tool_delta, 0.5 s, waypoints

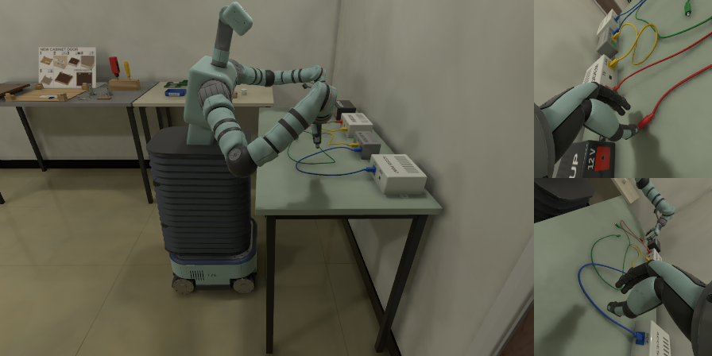R 171 403 945, 10 100 -1, 13 0 99, 26, tips 13 20 105, 20 58 105, 5 59 106. L 301 489 1551, 2 100 1, -47 0 88, 26, tips 12 -20 104, 20 -59 106, 5 -59 106. Base. Camera 1343, 0 50 87, 100 0 0

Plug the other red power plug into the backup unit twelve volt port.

R500500500500500500501t500500500i500500500m500500500 L512499530500499500488t500495499i500505499m500504499
